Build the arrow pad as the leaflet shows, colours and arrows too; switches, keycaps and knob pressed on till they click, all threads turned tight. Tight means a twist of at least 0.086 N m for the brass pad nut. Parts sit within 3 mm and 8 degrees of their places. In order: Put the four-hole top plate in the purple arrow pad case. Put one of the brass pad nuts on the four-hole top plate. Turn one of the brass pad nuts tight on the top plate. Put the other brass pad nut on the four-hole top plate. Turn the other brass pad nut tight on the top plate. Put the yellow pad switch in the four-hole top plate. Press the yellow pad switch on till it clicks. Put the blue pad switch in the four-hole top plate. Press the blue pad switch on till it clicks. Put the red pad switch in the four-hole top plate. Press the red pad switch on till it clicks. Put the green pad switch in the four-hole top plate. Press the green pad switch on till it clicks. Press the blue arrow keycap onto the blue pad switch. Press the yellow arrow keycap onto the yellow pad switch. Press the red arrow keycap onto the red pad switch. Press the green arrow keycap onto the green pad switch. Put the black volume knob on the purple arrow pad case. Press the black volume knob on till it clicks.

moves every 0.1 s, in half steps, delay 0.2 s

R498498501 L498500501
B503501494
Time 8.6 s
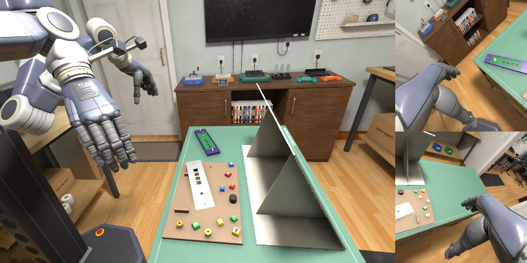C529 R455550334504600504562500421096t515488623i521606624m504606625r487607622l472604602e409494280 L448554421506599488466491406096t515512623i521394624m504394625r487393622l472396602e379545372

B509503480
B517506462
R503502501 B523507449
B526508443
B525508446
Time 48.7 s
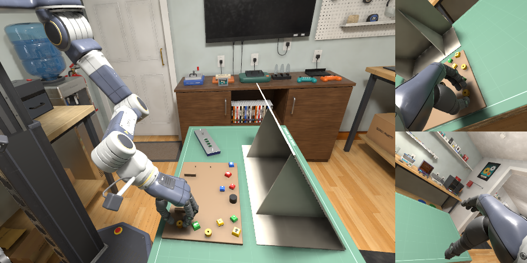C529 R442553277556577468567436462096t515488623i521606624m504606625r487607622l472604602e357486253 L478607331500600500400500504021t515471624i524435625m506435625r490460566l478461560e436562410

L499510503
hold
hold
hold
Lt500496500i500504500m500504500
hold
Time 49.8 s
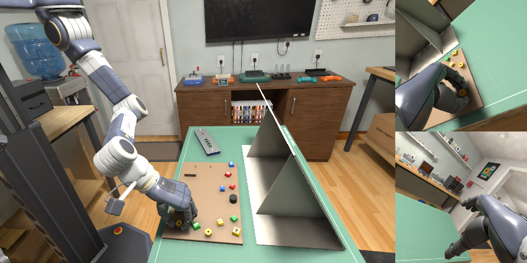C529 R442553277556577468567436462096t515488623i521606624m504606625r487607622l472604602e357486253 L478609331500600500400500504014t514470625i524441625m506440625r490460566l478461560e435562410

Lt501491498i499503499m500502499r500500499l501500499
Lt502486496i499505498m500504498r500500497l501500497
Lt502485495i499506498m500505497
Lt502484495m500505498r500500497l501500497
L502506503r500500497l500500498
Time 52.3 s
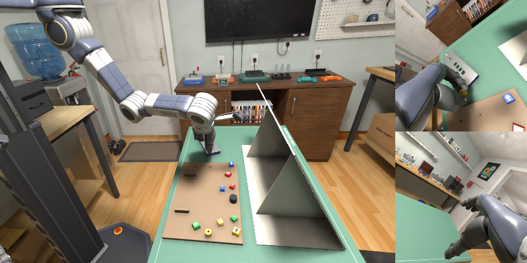C529 R442552278556577468567436462096t515488623i521606624m504606625r487607622l472604602e357486253 L503601402500600499505499400008t515466624i524444625m507443625r490457556l478458551e438561416

L507512524502486499500
L501508509500496500500
hold
L498498501502500499500
hold
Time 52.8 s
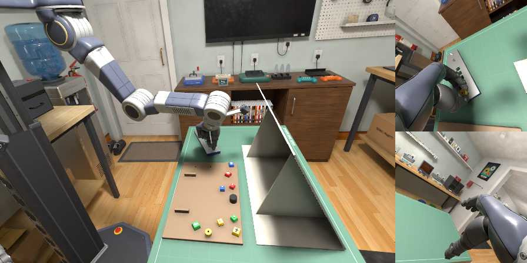C529 R442552277556577468567436462096t515488623i521606624m504606625r487607622l472604602e357486253 L506604411500600499525500403008t515466624i524444625m507443625r490457556l478458551e441559416

hold
L499502503499500498500
L498504504498500494500
L498506504498500494500
L499506503499500496500
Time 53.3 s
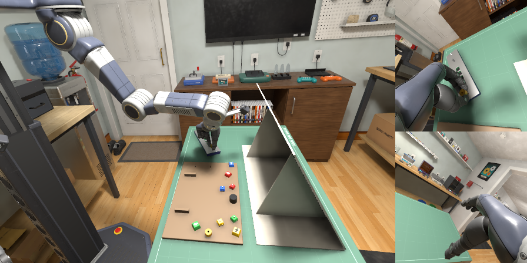C529 R442553277556577468567436462096t515488623i521606624m504606625r487607622l472604602e357486253 L506604411501600500525500403008t515466624i524444625m507443625r490457556l478458551e441559416

L499506503
L498508501
L498508501
L498504501
hold
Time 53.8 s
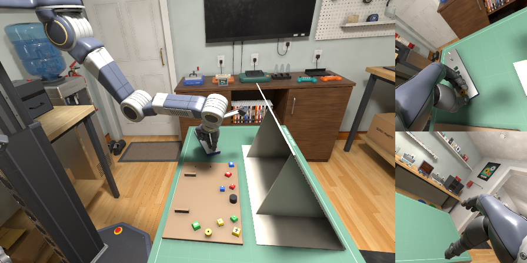C529 R442552277556577468567436462096t515488623i521606624m504606625r487607622l472604602e357486253 L506606411504600500525499403008t515466624i524444625m507443624r490457556l478458551e439560416

hold
L500500500501522504500
L499500498501548509500
L499500498502574506500
L497502499501596502500
L496502501500606500500
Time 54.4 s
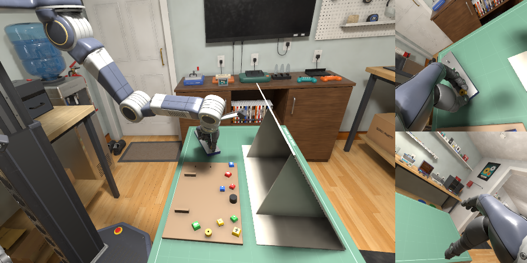C529 R442553277556577468567436462096t515488623i521606624m504606625r487607622l472604602e357486253 L506606411501600500508500400007t515466624i524444625m507443625r490457556l478458551e437562418

L496500501500606500500
L496502501500604500500
L495502503499604498500t499489497
L495500503499602498500e431510507
L495500503501598497500e458504516
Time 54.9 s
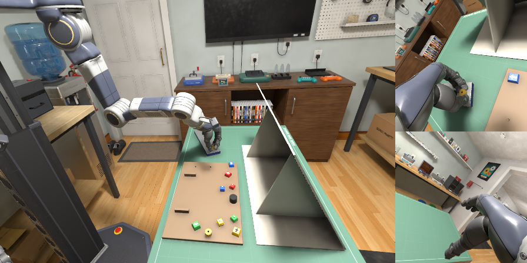C529 R442552278556577468567436462096t515488623i521606624m504606625r487607622l472604602e357486253 L506607411499600500424499435007t515465624i524444625m507443625r490457556l478458551e415571427

L498500504499596498500e484500530
L499500506500596500500e508494545
L499502506500600500500
L499502506500604500500t499490497
L500502507498606501500
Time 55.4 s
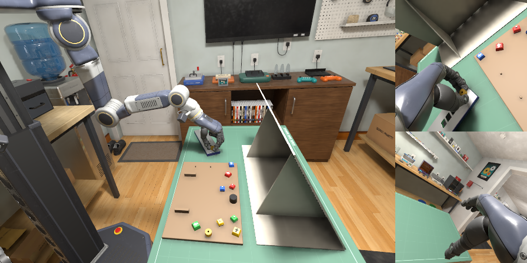C529 R442553277556577468567436462096t515488623i521606624m504606625r487607622l472604602e357486253 L505606411500600500402500522007t515465625i524444625m507442625r490457556l478458551e406571433

L502502506498606501500e584454576
L502502506498608501500t498491497
L502500506498608501500
L502500506498606501500m499505498
L503500505498606501500t499490497
